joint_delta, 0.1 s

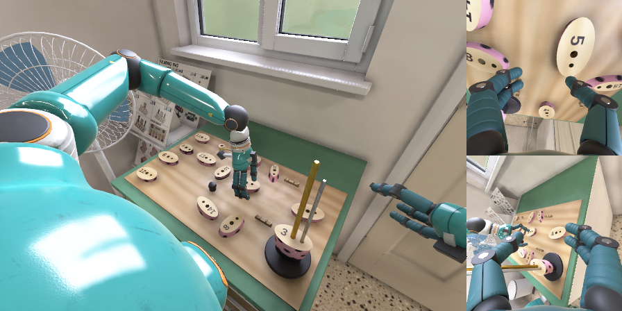R joints 64 87 -45 119 -71 25 -66, 528 -151 230, 45 76 -48, 38 -64 -66, 66, tips 0 -42 146, 12 41 147, -12 41 146. L joints 100 71 -91 111 -90 56 81, 479 174 66, 6 -21 -98, 94 33 -2, 68, tips 0 43 145, 12 -42 147, -12 -42 146. Torso joints 411. Base. Camera 118 -119 564, 55 55 -63, 71 -71 -1

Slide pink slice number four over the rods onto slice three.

R601481391520300521789501t500500500i500500500m500500500 L491499495461506507474501t500500500i500500500m500500500 T501 B500500500
